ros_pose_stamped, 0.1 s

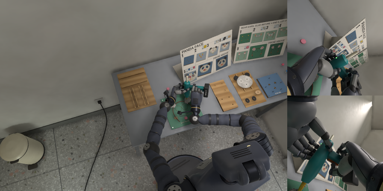R 552 -287 136, 65 -65 -39, 44 -10 89, 21, tips 17 22 108, 17 71 108, 6 44 66, -10 41 58, -21 40 53. L 585 -240 133, -20 -98 4, -86 20 46, 35, tips 15 -24 124, 22 -74 126, 4 -75 125, -13 -76 121, -27 -72 108. Base. Camera 181 314 1440, 35 -19 -92, -50 -87 -1
right_pose: {position: {x: 0.5522, y: -0.2866, z: 0.1356}, orientation: {x: 0.727, y: 0.410, z: 0.147, w: 0.531}}
right_gripper: {position: 0.0205}
right_thumb: {thumb_x: 0.0173, thumb_y: 0.0221, thumb_z: 0.1080}
right_index: {index_x: 0.0167, index_y: 0.0709, index_z: 0.1079}
right_middle: {middle_x: 0.0063, middle_y: 0.0443, middle_z: 0.0662}
right_ring: {ring_x: -0.0100, ring_y: 0.0405, ring_z: 0.0584}
right_little: {little_x: -0.0213, little_y: 0.0399, little_z: 0.0533}
left_pose: {position: {x: 0.5848, y: -0.2396, z: 0.1331}, orientation: {x: 0.553, y: -0.419, z: 0.308, w: 0.651}}
left_gripper: {position: 0.0354}
left_thumb: {thumb_x: 0.0147, thumb_y: -0.0241, thumb_z: 0.1243}
left_index: {index_x: 0.0218, index_y: -0.0740, index_z: 0.1260}
left_middle: {middle_x: 0.0042, middle_y: -0.0751, middle_z: 0.1253}
left_ring: {ring_x: -0.0127, ring_y: -0.0760, ring_z: 0.1214}
left_little: {little_x: -0.0274, little_y: -0.0716, little_z: 0.1084}
base: {forward: 0.0000, left: 0.0000, turn_left: 0.000}

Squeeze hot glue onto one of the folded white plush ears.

right_pose: {position: {x: 0.5503, y: -0.2857, z: 0.1364}, orientation: {x: 0.726, y: 0.411, z: 0.148, w: 0.530}}
right_gripper: {position: 0.0056}
right_thumb: {thumb_x: 0.0173, thumb_y: 0.0311, thumb_z: 0.1040}
right_index: {index_x: 0.0187, index_y: 0.0619, index_z: 0.1039}
right_middle: {middle_x: 0.0063, middle_y: 0.0443, middle_z: 0.0632}
right_ring: {ring_x: -0.0096, ring_y: 0.0414, ring_z: 0.0571}
right_little: {little_x: -0.0213, little_y: 0.0409, little_z: 0.0513}
left_pose: {position: {x: 0.5847, y: -0.2409, z: 0.1353}, orientation: {x: 0.552, y: -0.415, z: 0.309, w: 0.653}}
left_gripper: {position: 0.0201}
left_thumb: {thumb_x: 0.0207, thumb_y: -0.0645, thumb_z: 0.1063}
left_index: {index_x: 0.0209, index_y: -0.0496, index_z: 0.1189}
left_middle: {middle_x: 0.0045, middle_y: -0.0652, middle_z: 0.1228}
left_ring: {ring_x: -0.0127, ring_y: -0.0715, ring_z: 0.1209}
left_little: {little_x: -0.0282, little_y: -0.0688, little_z: 0.1084}
